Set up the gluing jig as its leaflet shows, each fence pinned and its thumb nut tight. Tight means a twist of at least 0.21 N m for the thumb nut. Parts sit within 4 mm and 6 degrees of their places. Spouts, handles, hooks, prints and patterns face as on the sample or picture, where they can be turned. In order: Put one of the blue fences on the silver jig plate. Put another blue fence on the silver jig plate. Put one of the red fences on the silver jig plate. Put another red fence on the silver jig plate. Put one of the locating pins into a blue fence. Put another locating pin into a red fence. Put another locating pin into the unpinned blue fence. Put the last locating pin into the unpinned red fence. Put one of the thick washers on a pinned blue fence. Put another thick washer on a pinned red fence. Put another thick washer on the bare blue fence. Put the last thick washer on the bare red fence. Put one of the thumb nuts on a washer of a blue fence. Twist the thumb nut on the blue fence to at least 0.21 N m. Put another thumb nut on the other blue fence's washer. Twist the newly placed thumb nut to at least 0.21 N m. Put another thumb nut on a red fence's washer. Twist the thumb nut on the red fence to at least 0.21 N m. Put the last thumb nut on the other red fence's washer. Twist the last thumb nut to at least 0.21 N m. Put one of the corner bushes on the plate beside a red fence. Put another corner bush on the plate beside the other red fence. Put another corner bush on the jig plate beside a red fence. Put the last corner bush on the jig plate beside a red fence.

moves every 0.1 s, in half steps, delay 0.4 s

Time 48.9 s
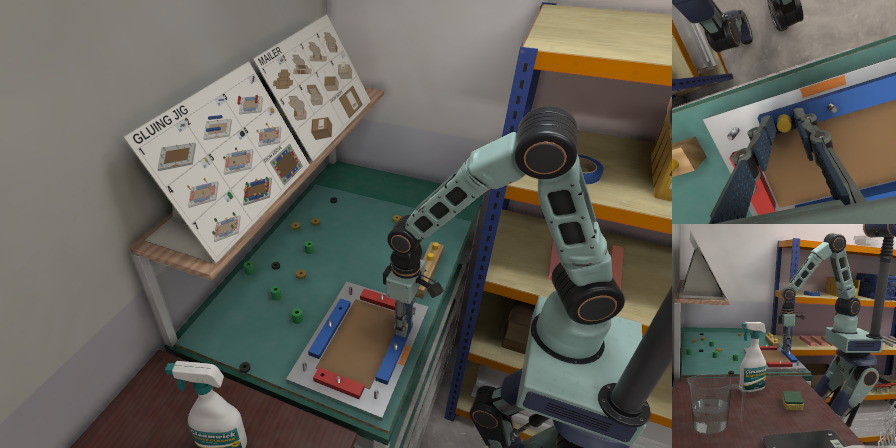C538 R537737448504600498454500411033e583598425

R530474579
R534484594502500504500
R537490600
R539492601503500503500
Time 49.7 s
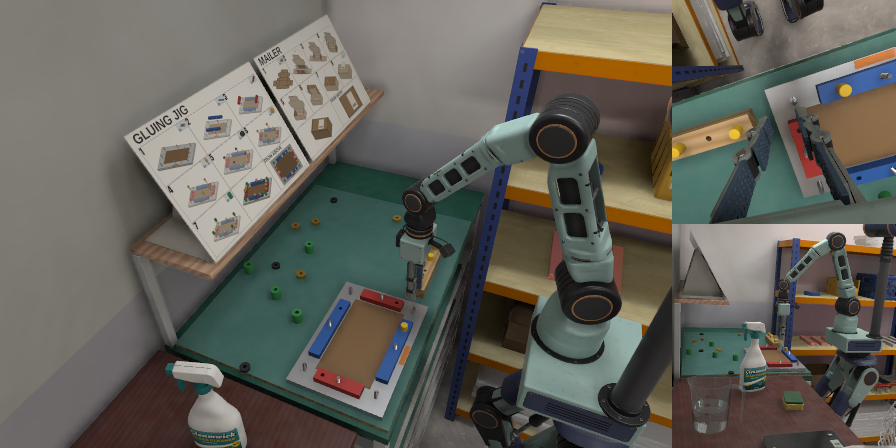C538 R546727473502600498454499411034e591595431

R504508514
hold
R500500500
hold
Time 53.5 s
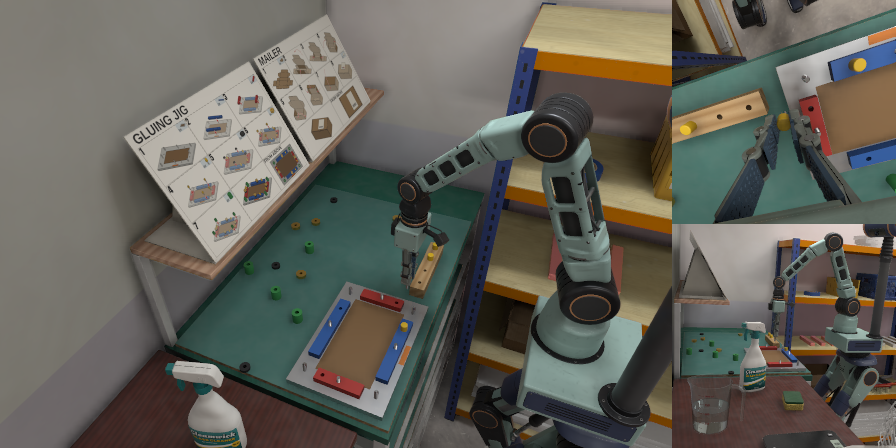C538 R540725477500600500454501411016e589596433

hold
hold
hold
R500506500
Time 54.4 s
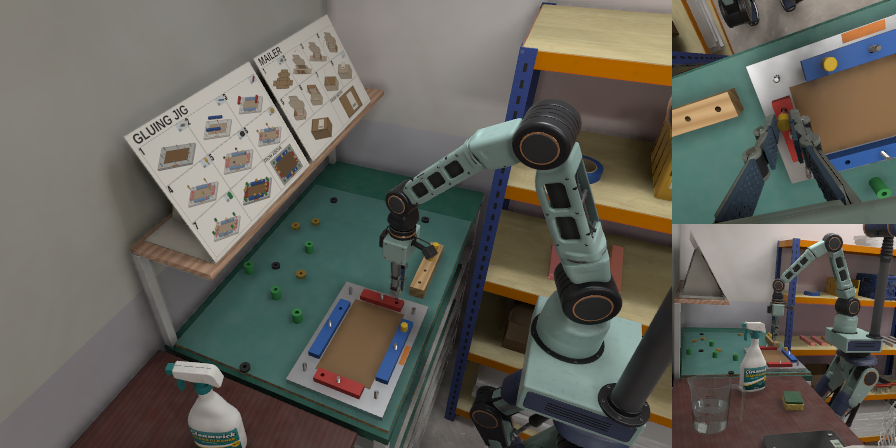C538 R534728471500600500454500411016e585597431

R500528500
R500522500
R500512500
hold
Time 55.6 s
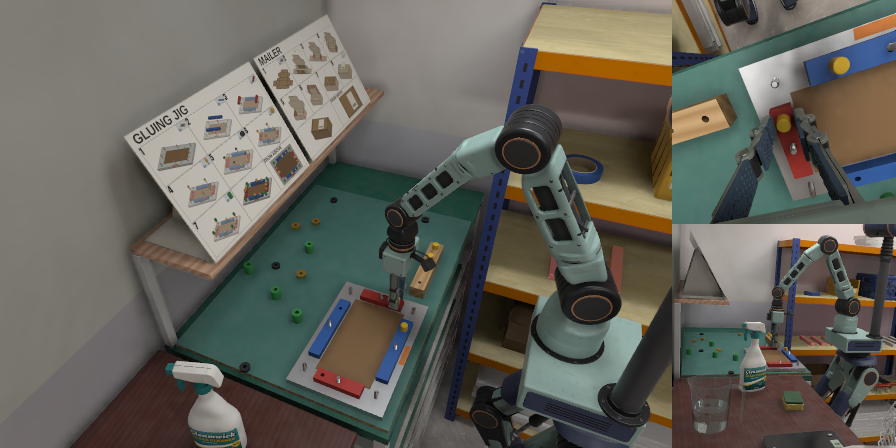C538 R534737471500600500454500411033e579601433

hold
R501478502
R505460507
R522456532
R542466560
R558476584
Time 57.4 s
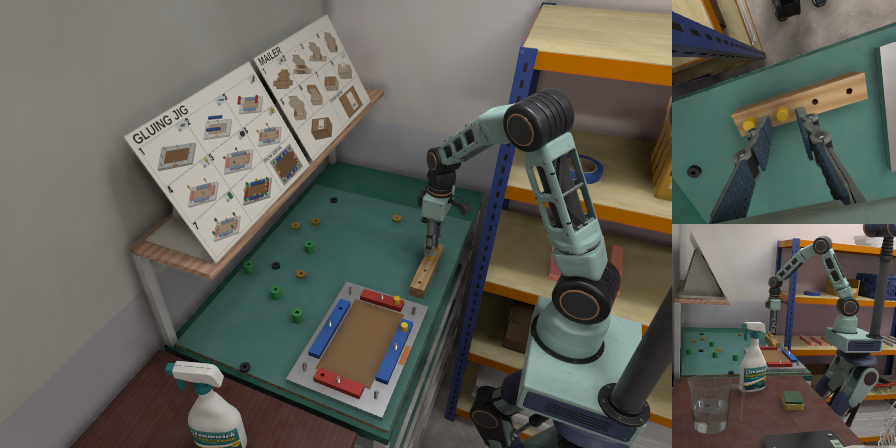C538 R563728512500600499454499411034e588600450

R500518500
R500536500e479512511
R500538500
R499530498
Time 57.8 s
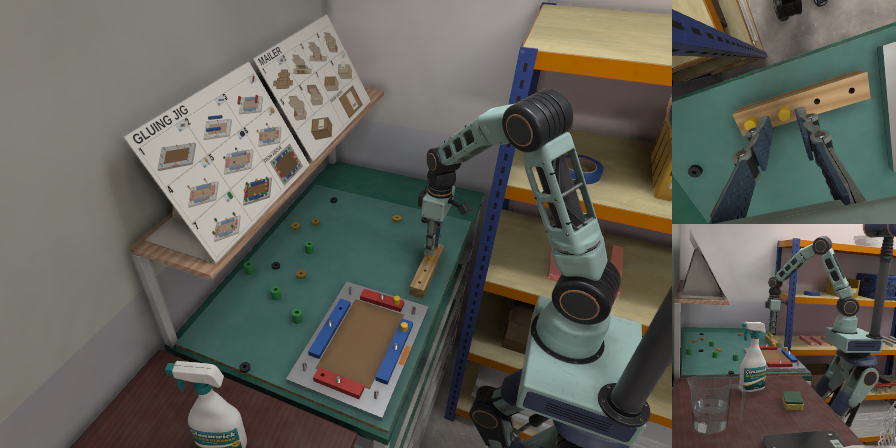C538 R563728512500600500454500411034e588601450

R499516498
hold
hold
R501500502500500500466
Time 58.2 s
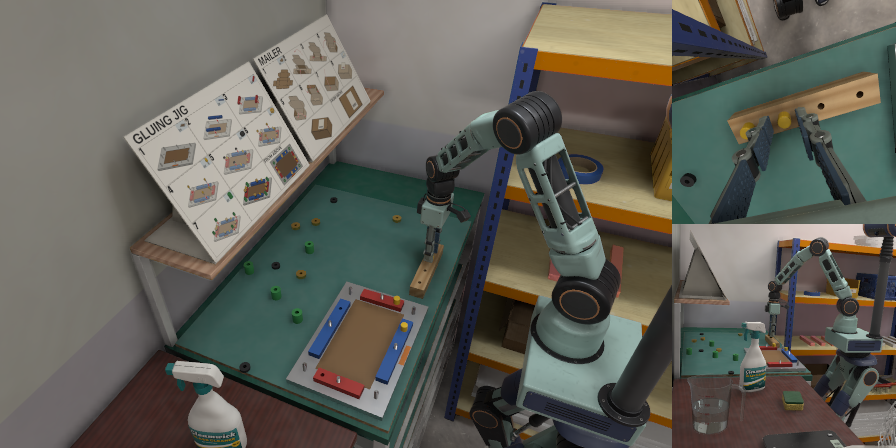C538 R563734512500600500454500411034e585603452

hold
R500500500
hold
hold
hold
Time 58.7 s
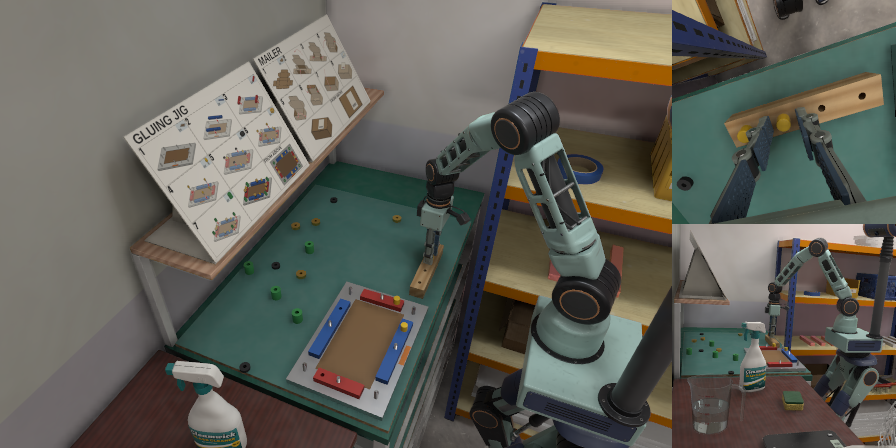C538 R563736512500600500454500411033e584604453

hold
hold
R500490500
R500478500
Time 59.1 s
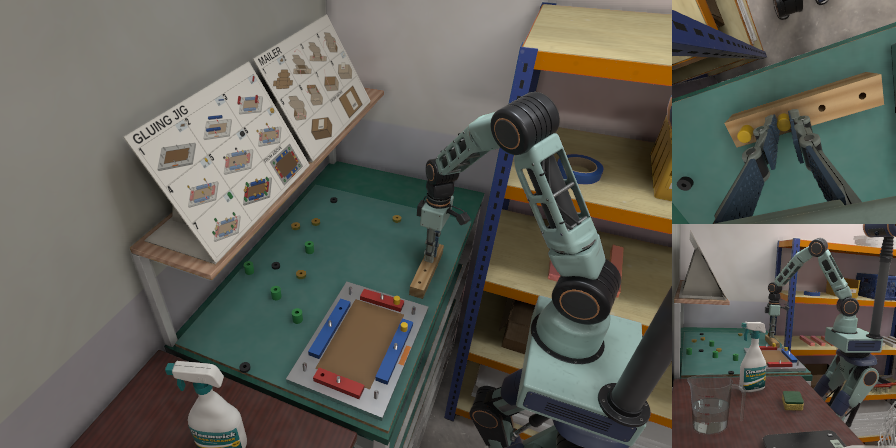C538 R563736512500600500454500411016e584604453

R502464499
R497454497
R475458483
R451468467
R428484450
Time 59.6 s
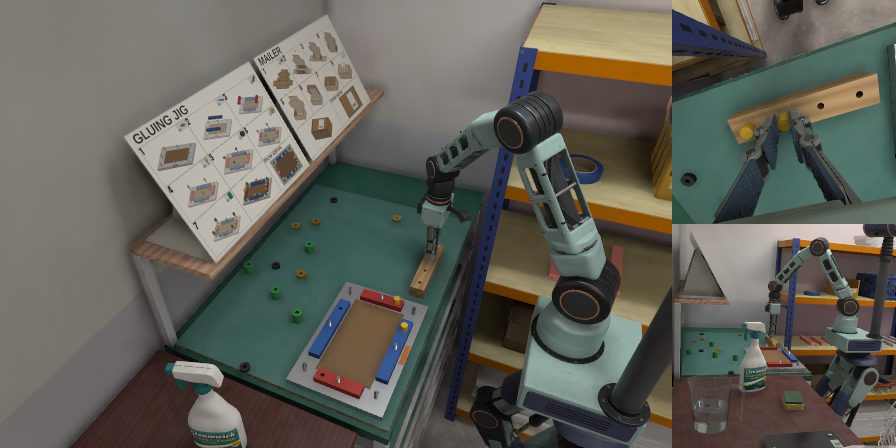C538 R563733512500600500454500411016e585603452

R414494442
R408502438
R408502438
R407502436
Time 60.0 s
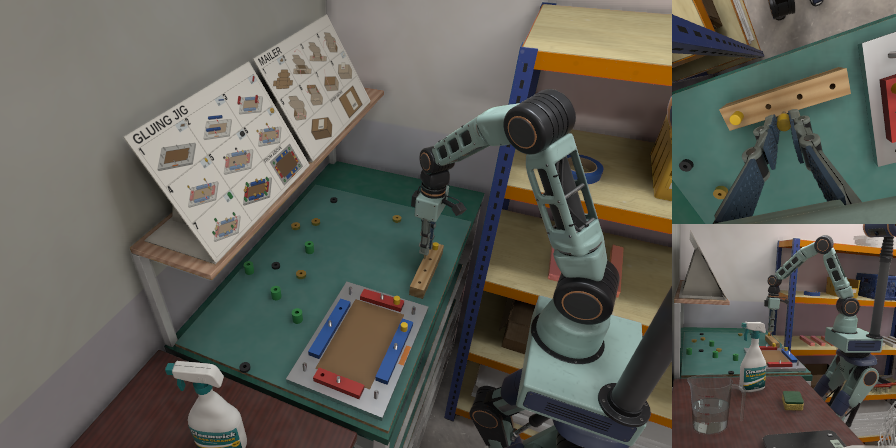C538 R556724507500600500454500411016e587599446

R409502435
R408502438
R408500438
R410502439e459522470
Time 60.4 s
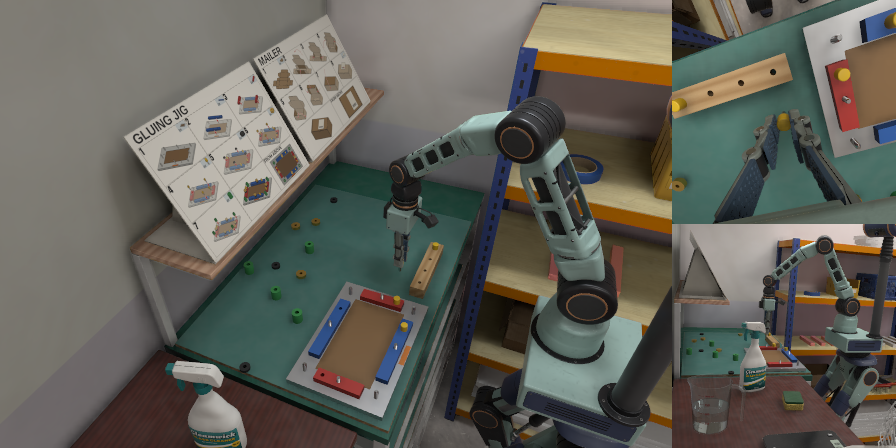C538 R536724494501600500454500411016e582600440

R410502439
R416504443
R426506451
R451512467
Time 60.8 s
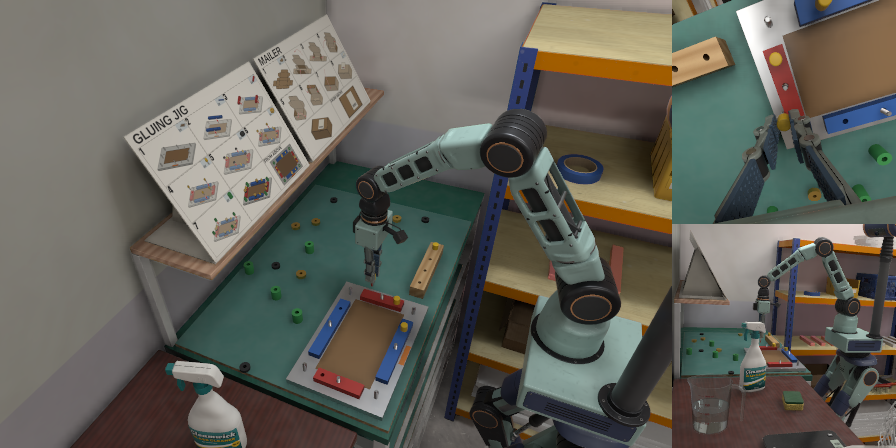C538 R516725480500600500454500411016e574604435

R472514481
R489510494
hold
hold
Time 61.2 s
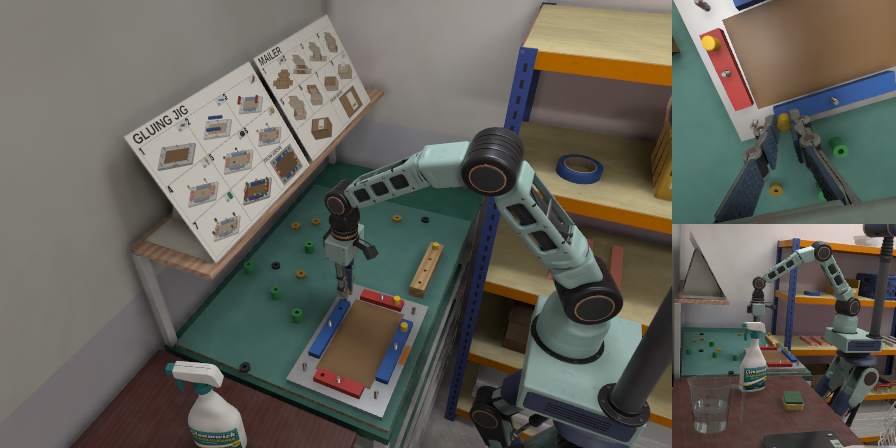C538 R499726468500600500454500411016e565610430

hold
R502506499
R502514499
R502520499
R500522500
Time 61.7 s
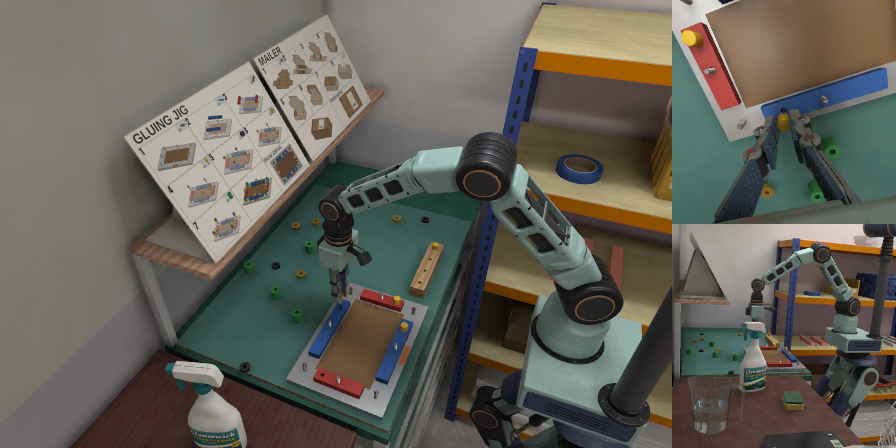C538 R497728467500600500454500411016e562612429

R500526500
R500532500
R500530500
R500524500
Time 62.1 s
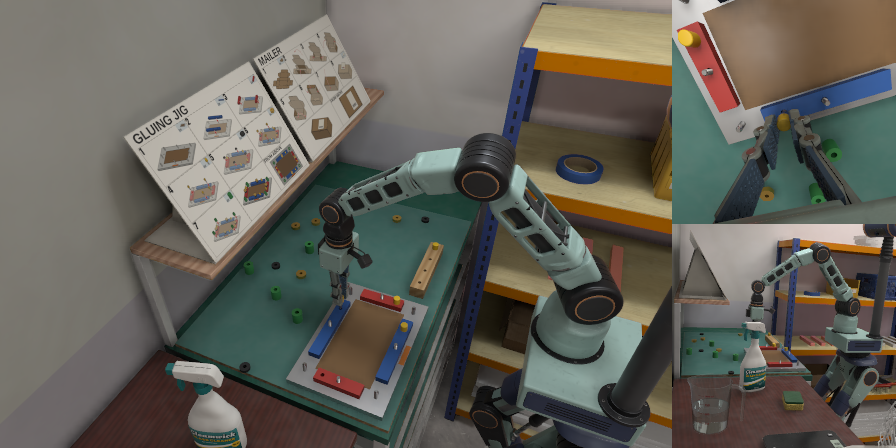C538 R497730467500600500454500411016e561612430

hold
hold
R500506500
hold
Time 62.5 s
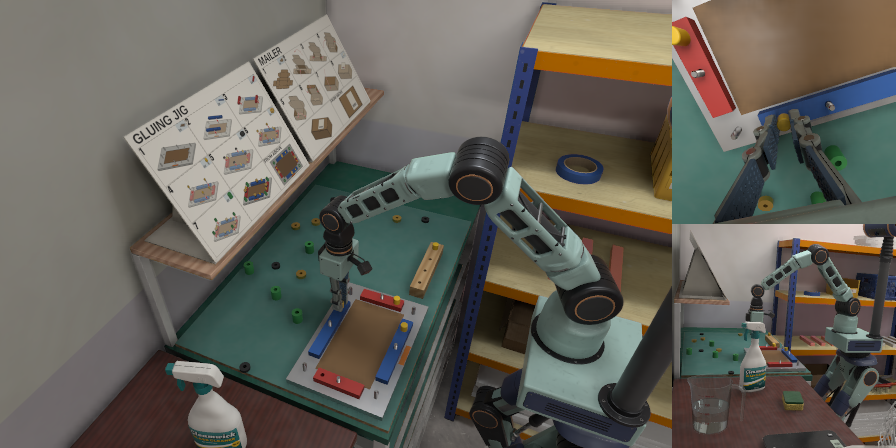C538 R497736467500600500454500411016e559614430

R500506500500500500517
hold
hold
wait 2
R501502502
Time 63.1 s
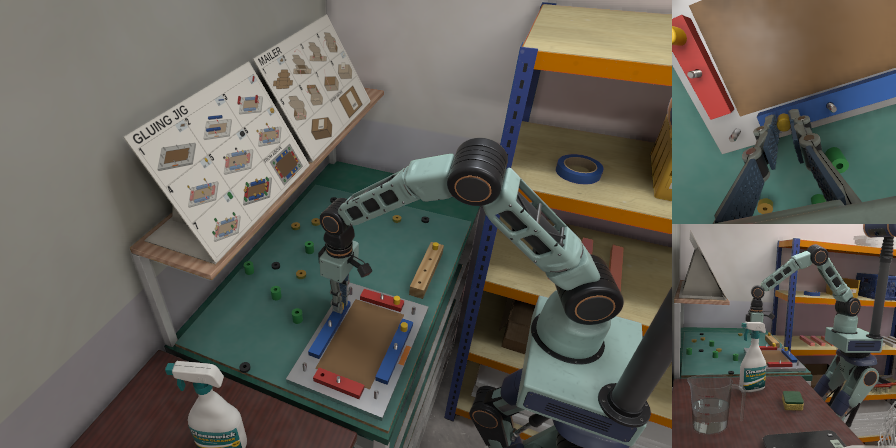C538 R497737467500600500454500411017e559615430

hold
hold
R501482502
R507462506
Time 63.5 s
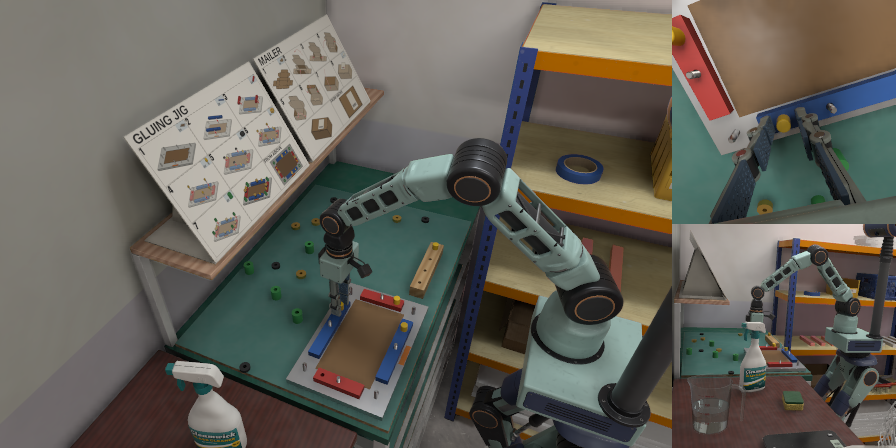C538 R497737466500600500454500411033e559615430

R531456526
R562468547
R583480566
R593490573
R594496577
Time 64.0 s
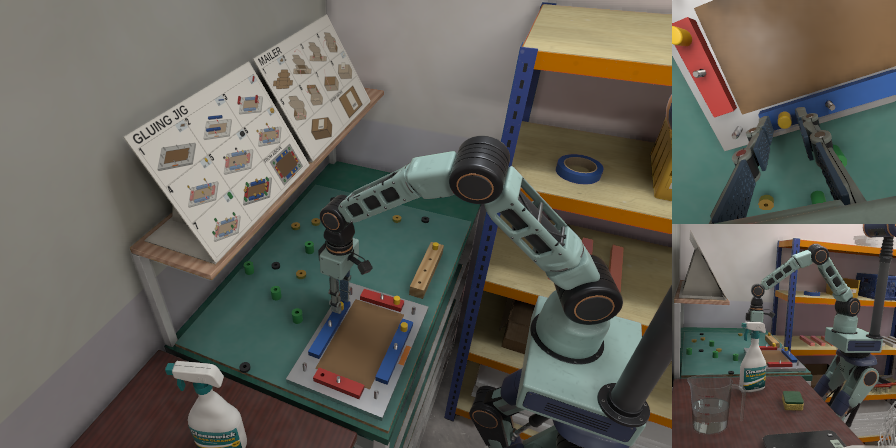C538 R497733467500600500454500411034e561613430

R595496579
R594494577
R596494576
R595496574
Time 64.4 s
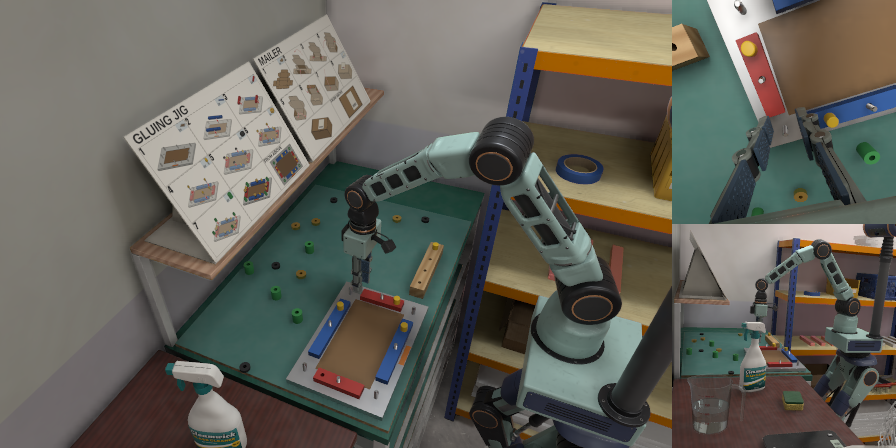C538 R513728480499600500454500411034e570606435

R595496574e523496527
R596496576e522498530
R593496573
R590498572
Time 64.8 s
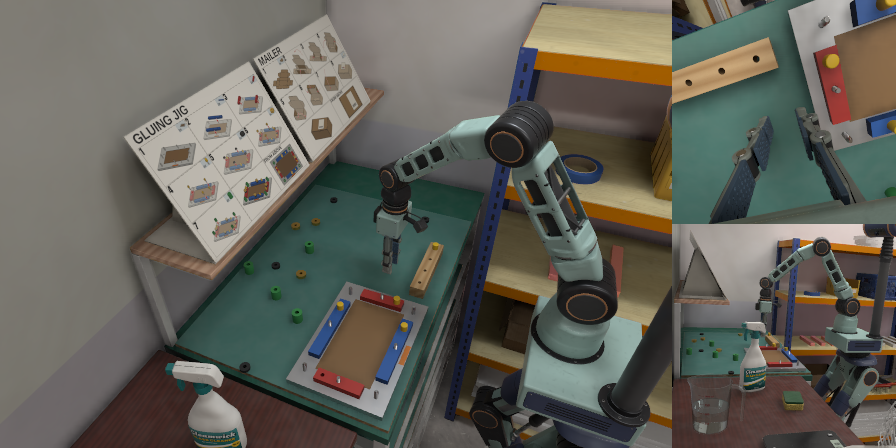C538 R534727497499600500454499411034e579603443

R580500563
R555508546
R532512530
R514510511
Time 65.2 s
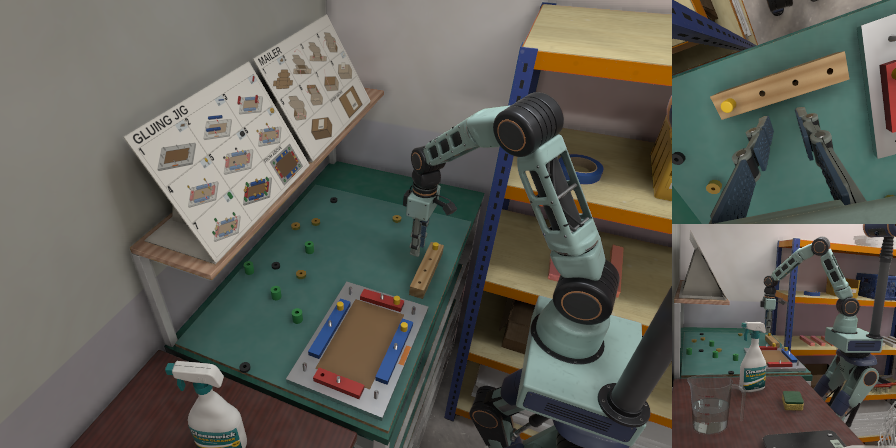C538 R555726513499600500454499411034e584602450

hold
hold
hold
R498518501
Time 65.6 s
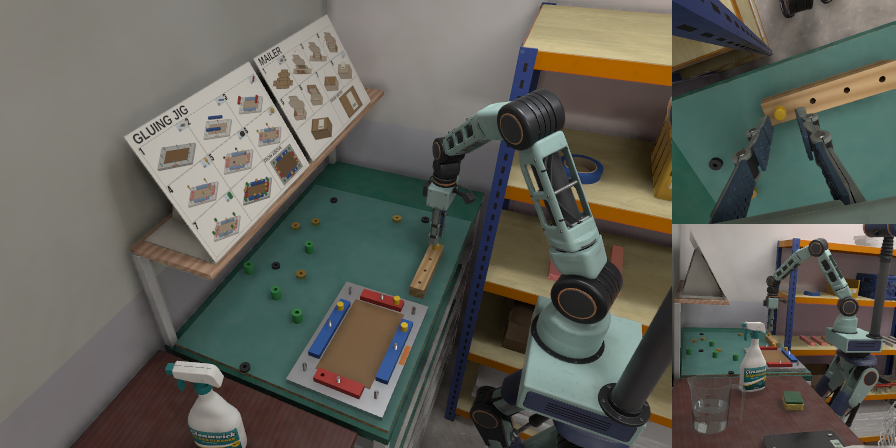C538 R568728524499600499454499411034e587604457

R498534501
R500538500
R500530500502500499500
R500516500
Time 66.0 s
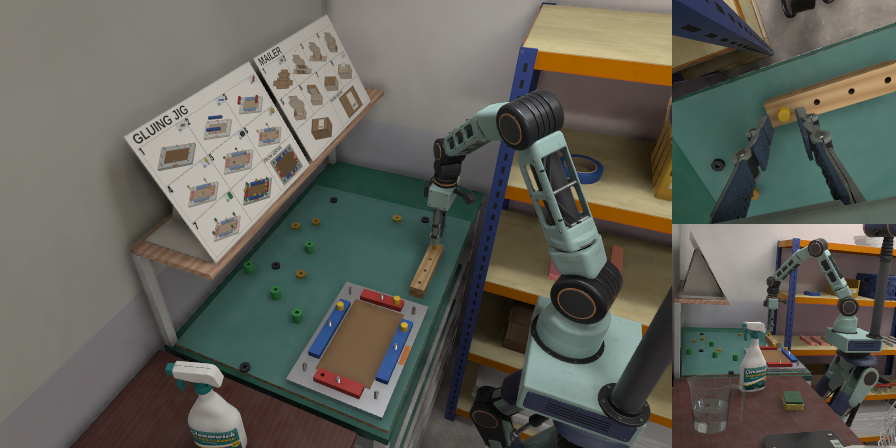C538 R568728524500600500454500411034e587604457

hold
hold
R500500500500500500466
hold
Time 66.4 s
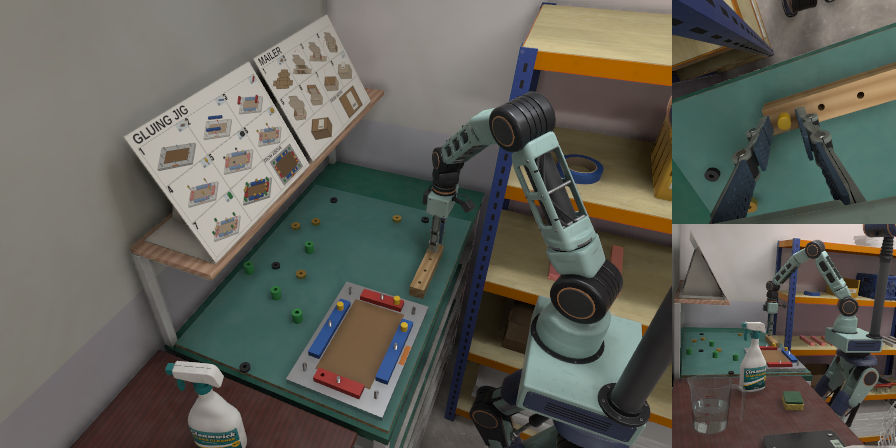C538 R568735524500600500454500411034e585606460

hold
hold
hold
hold
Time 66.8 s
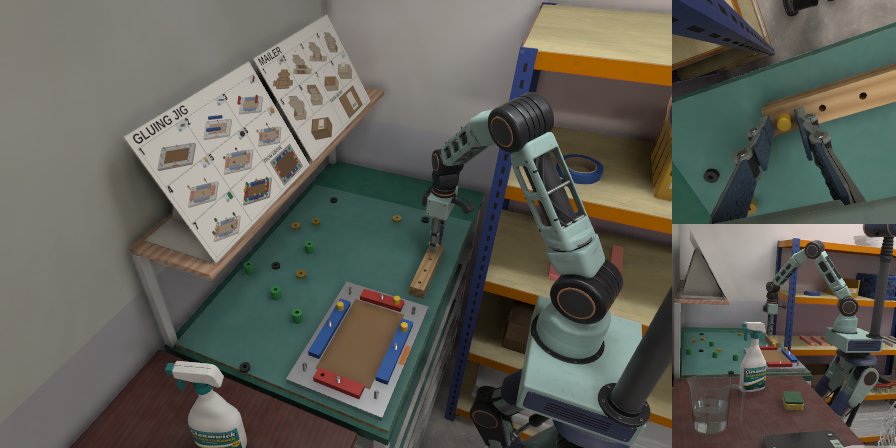C538 R568736524500600500454500411028e585607460

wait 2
R500490500
R499478498
R499464498
R498452496
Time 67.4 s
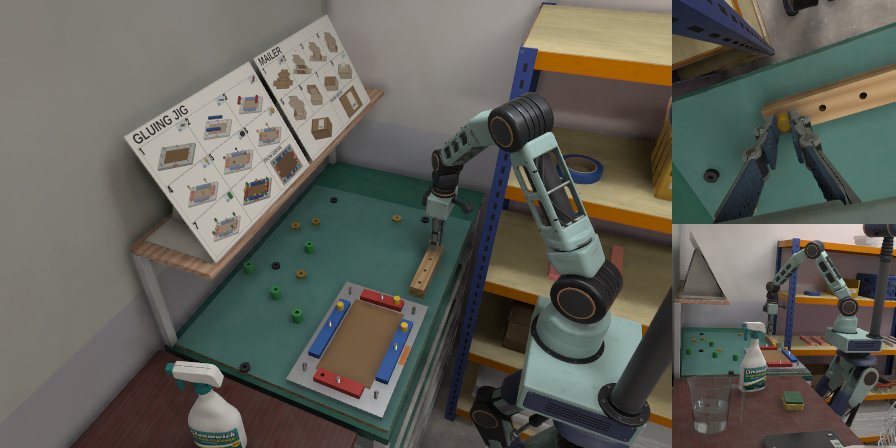C538 R568736524500600500454500411016e585607460

R484448479
R468450457
R446466432
R436484417
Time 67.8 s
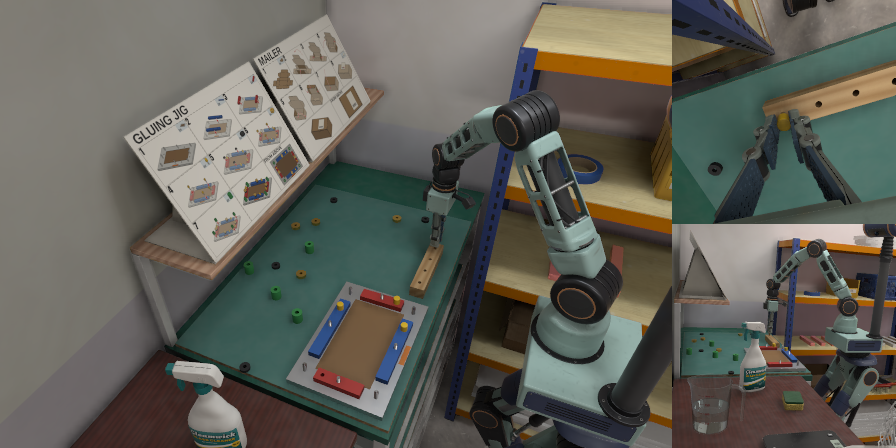C538 R568730524500600501454501411016e586605458

R430496408
R427500403
R425502404498500501500
R426502406
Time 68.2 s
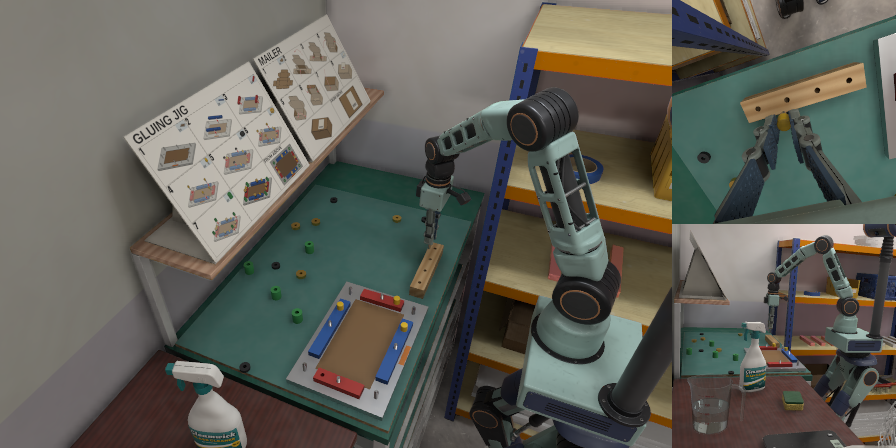C538 R559721513500600501454501411016e589599449

R427502403
R427502403e481502462
R426502406498500501500
R426502406
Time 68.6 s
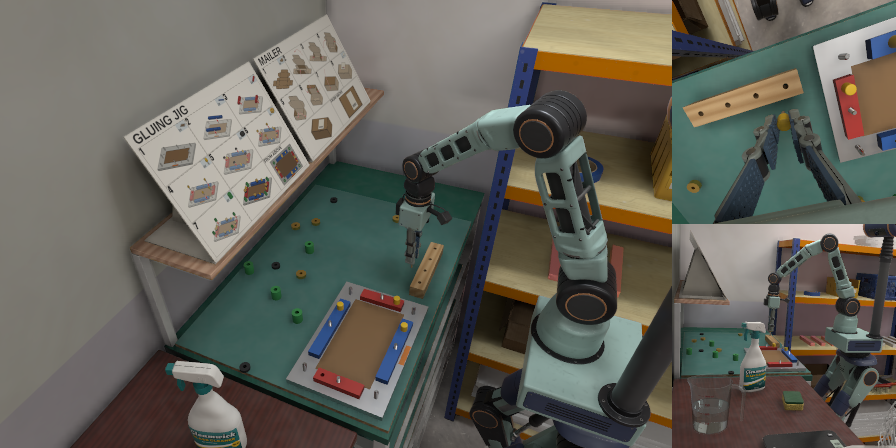C538 R544721492500600501454501411016e589597439

R429502407
R428500405
R426500406
R426502406
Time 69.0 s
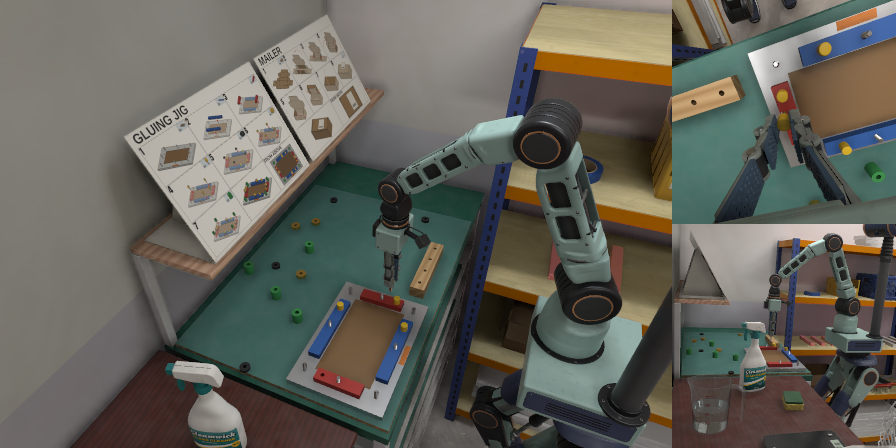C538 R528721471500600501454501411016e585597431

R429502407
R425502404
R429502407
R430504408
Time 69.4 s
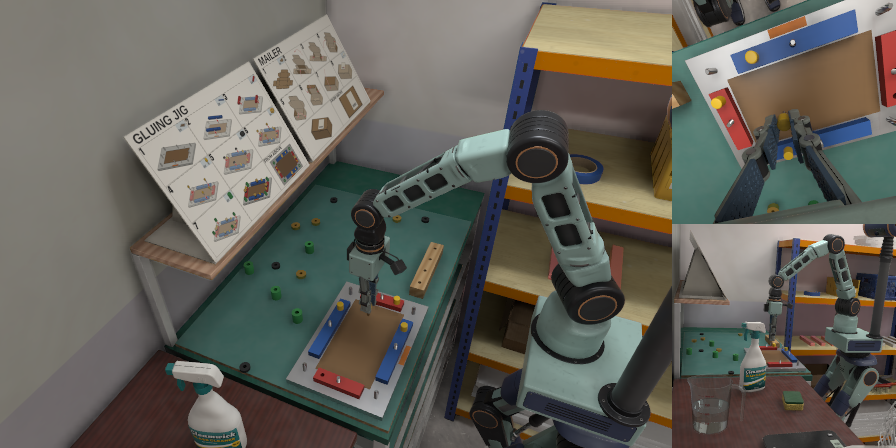C538 R512722450501600501454501411016e579599424

R436510417
R446518430e461534467
R461524451e469528474
R480526474e481518486
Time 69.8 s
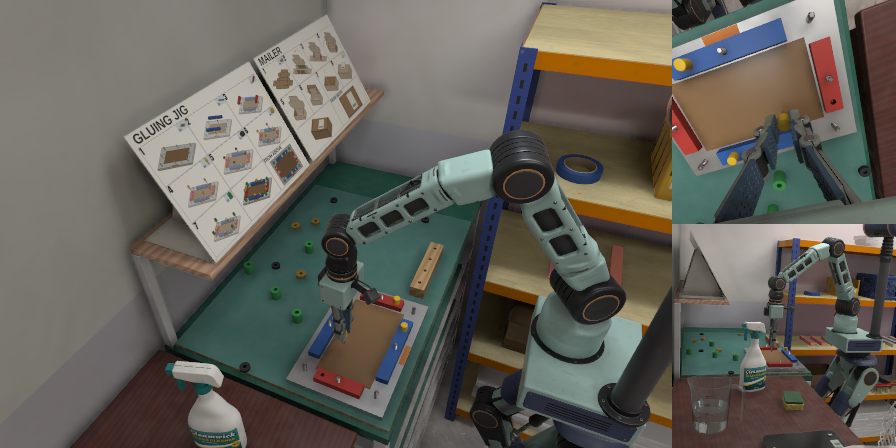C538 R497722430501600501454501411016e571604417

R492516492
hold
hold
hold
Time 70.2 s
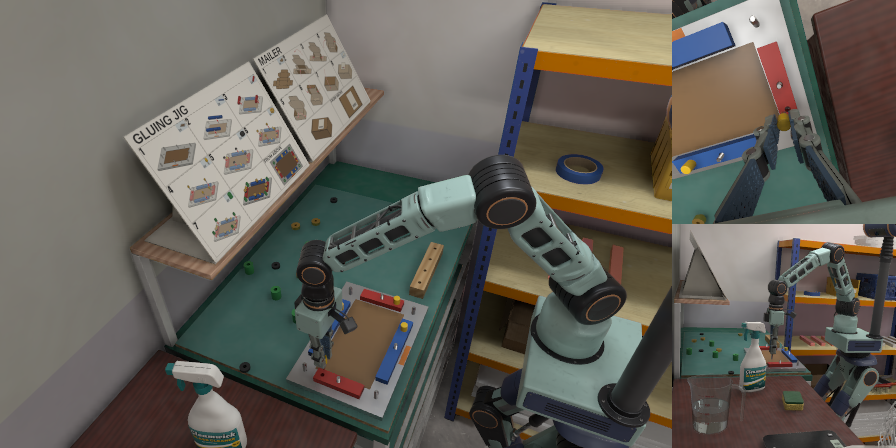C538 R487727416501600501454501411016e563611410

hold
R502508499
R502516499
R500520500
R498520501
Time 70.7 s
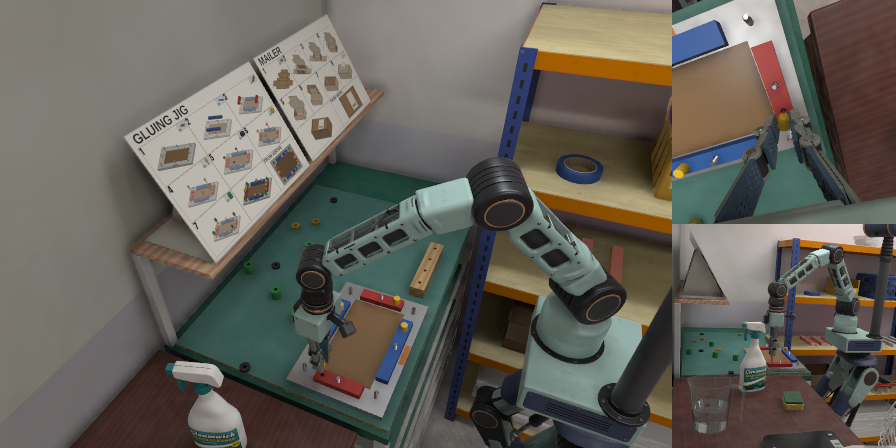C538 R486728416500600500454500411016e562612409

R500526500
R500532500
R500530500
R500524500
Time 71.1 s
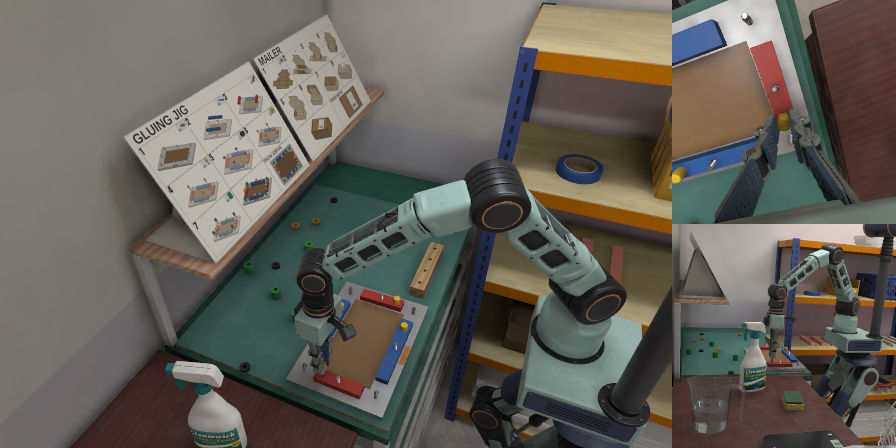C538 R486731416500600500454500411016e561613409

hold
R500508500
hold
hold
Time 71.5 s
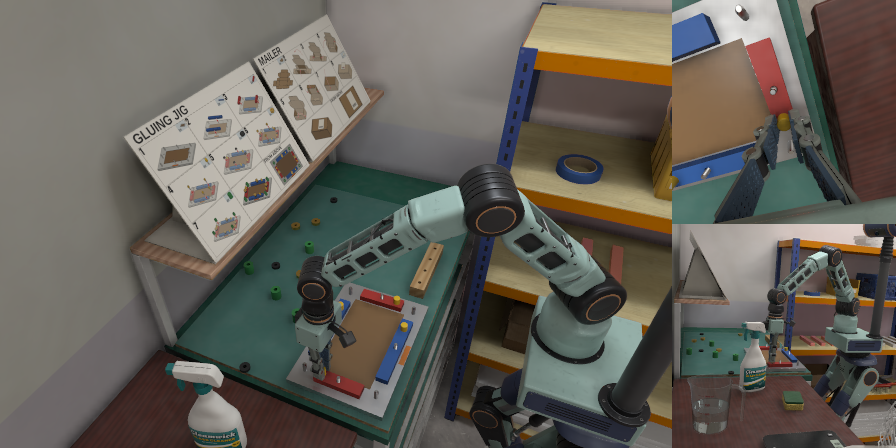C538 R486736416500600500454500411016e559615409

R500508500499500498525
hold
R500506500500500500500
hold
R500500500
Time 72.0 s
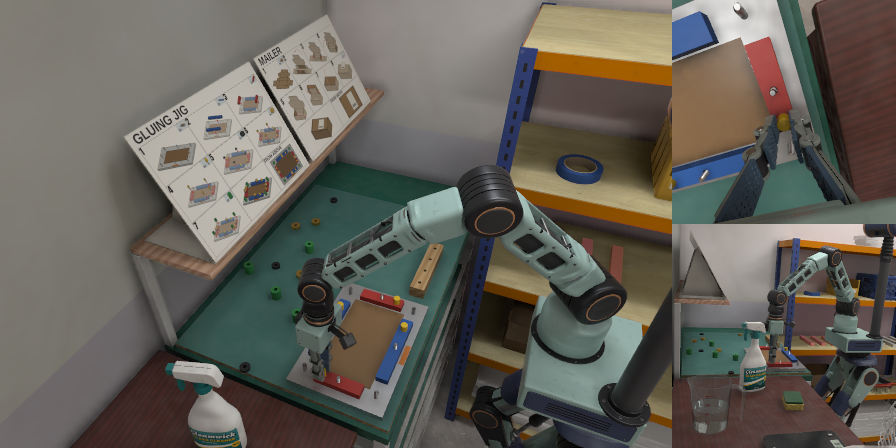C538 R486737416500600500454500411017e558616409

hold
hold
hold
R500480500
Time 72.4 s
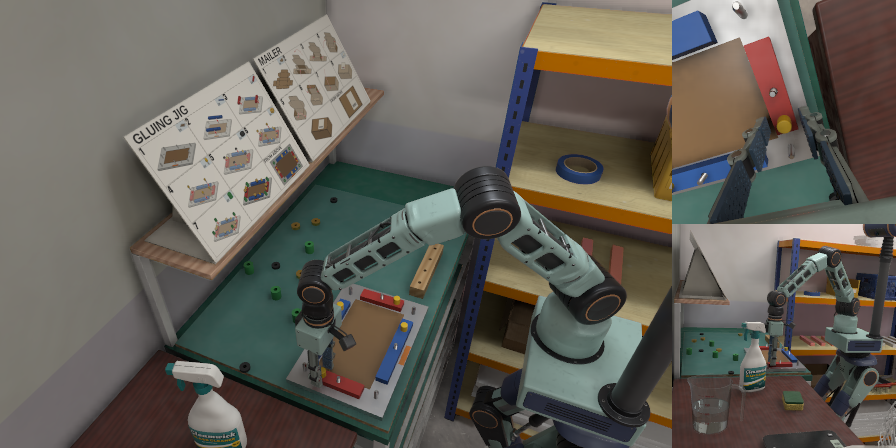C538 R486738416500600500454500411042e558616409

R494462502501500502500
R465462509502500506500
R428476516505500511500
R403494523508500514500
R393504525509500516500
R389510524510500518500
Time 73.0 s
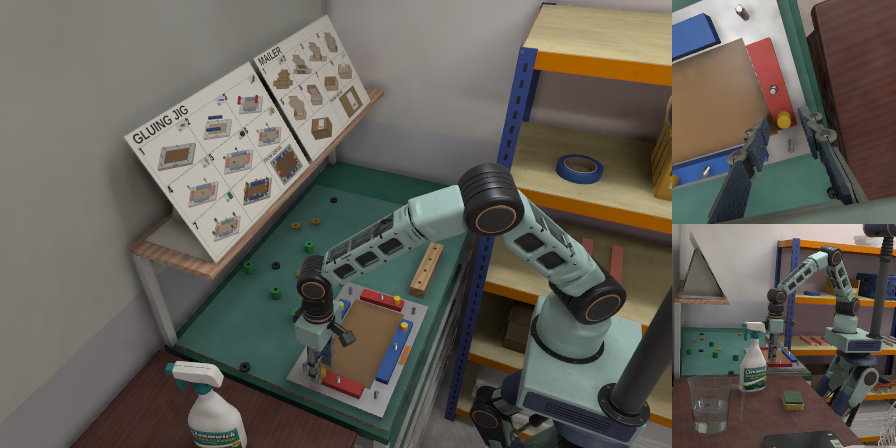C538 R486734416500600500454500411042e559614409

R389510524508500518500
R395512524508500518500
R409514522507500517500
R435516515506500513500
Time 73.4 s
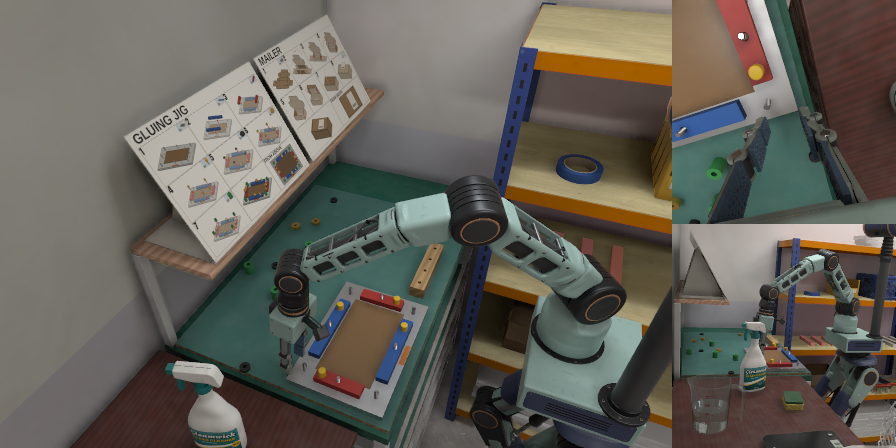C538 R467731420491599505454501411042e552622409

R460518509504500509500
R482512504
hold
hold
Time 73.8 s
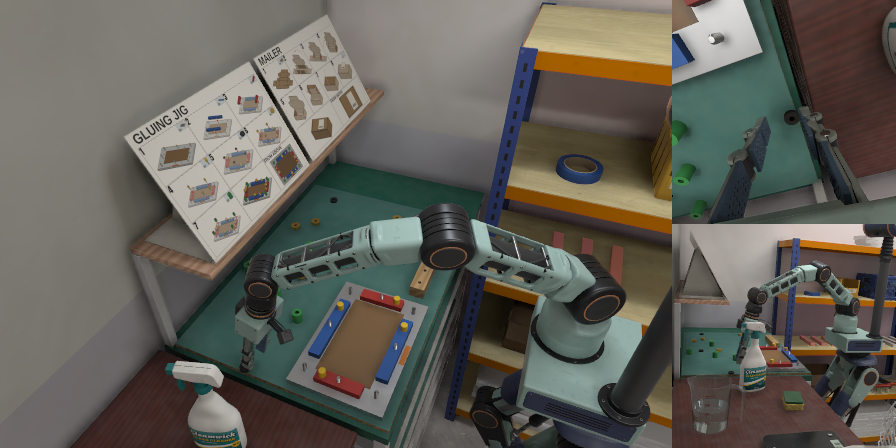C538 R445734425480597511454500411042e542636411

hold
R496520502
R494538502
R493544503
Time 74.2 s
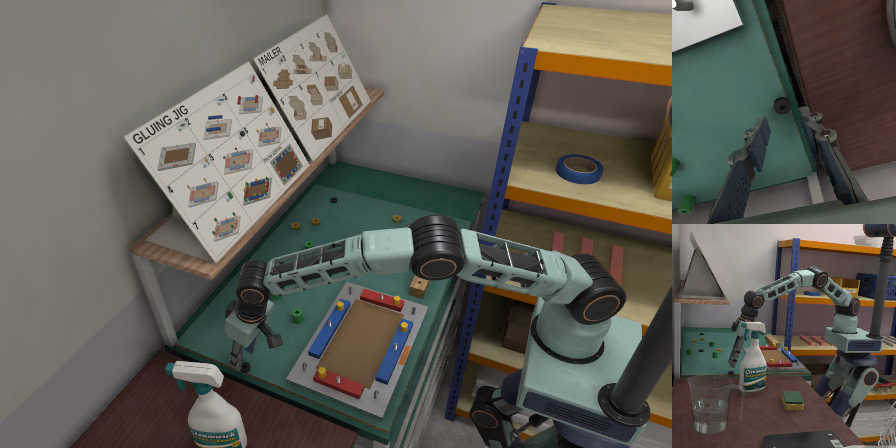C538 R440736426476596513454500411042e540641411

R494532502
R497518503
hold
R500500500
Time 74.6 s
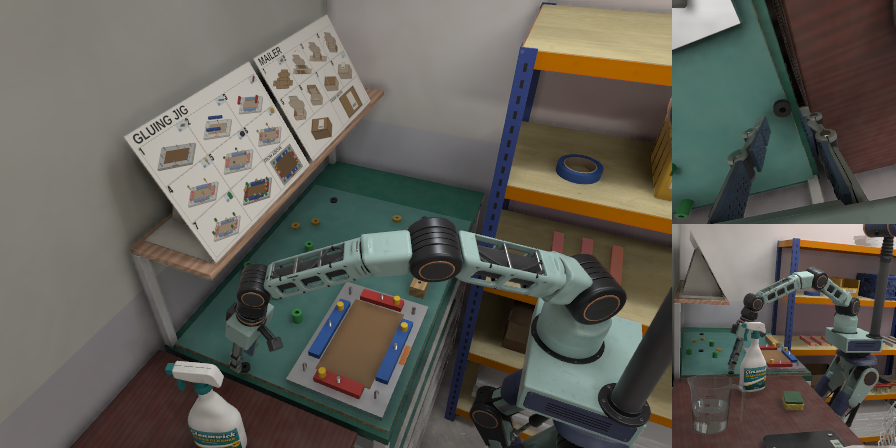C538 R439740426476596513454500411042e539643411

hold
R500500500500500500460
R500500500500500500460
R500500500500500500460
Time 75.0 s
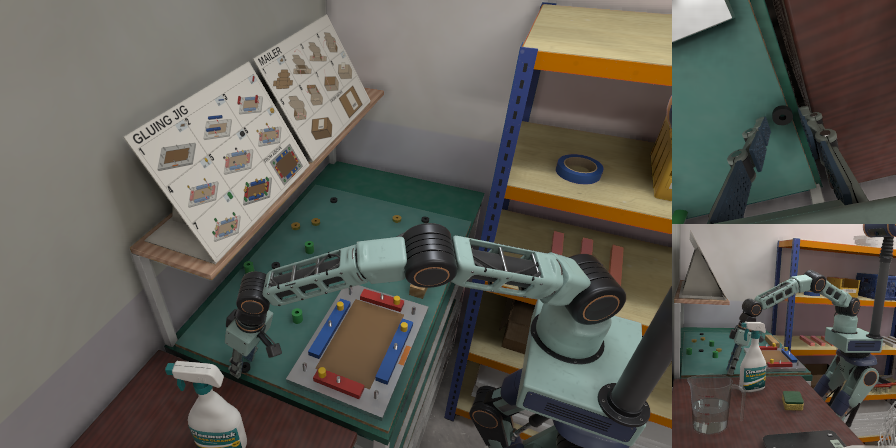C538 R438745427476596513454500411042e538646411

hold
hold
hold
hold
hold
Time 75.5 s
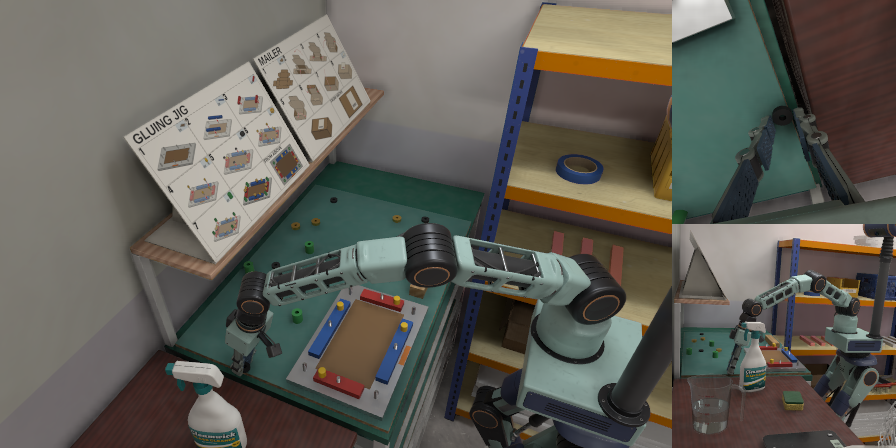C538 R438745427476596513454500411025e538646411

R508480499
R521458498500504500500
R548446499500512500500
R577450501500520500500
R600460505500526500500e564410461
